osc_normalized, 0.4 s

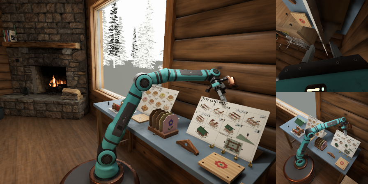R 672 -529 273, -41 -62 -67, 87 -6 -49, 50. Base. Camera -448 -938 540, 63 74 -21, 76 -64 3

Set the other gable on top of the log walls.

[-0.012, -0.018, -0.072, 0.000, 0.000, 0.000, 0.08, 0.000, 0.000, 0.000]
